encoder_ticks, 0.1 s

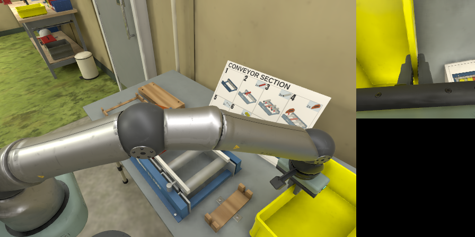R joints 40 65 12 48 -6 58 -28, 660 -414 97, 20 -2 -98, 9 100 0, 7. Torso joints 537. Base. Camera 227 -476 657, 42 63 -65, 80 -60 -6
2507,2785,2188,2595,1978,2703,1728,7,537,0,0,2048

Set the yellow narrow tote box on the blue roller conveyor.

2507,2775,2189,2595,1979,2712,1728,0,537,0,0,2048
